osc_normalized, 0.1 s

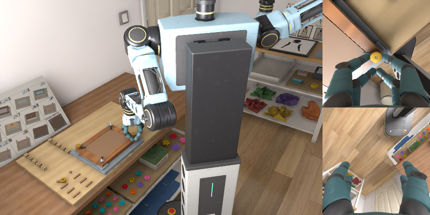R 340 -371 424, 0 0 -100, 0 100 0, 112, tips 19 -66 131, 19 66 131, -19 66 131, -19 -66 131. L 153 289 76, 0 0 -100, 0 -100 0, 24, tips 19 20 131, 19 -21 131, -19 -7 131, -19 7 131. Base. Camera -881 272 904, 83 -10 -55, -14 -99 -4

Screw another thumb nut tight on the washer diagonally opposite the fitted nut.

[0.000, 0.000, 0.000, 0.000, 0.000, 0.000, -1.00, 0.000, 0.000, 0.000, 0.000, 0.000, 0.000, 0.000, 0.000, 0.000, 0.000, 0.000, 0.000, 0.004, 0.027, 0.001, 0.001, 0.000, -0.342, 1.00, 0.000, -0.038, -0.019, 0.000, 0.063, -0.025, 0.000, 0.057, -0.036, 0.000, -0.057, -0.036, 0.000, 0.000, 0.000]
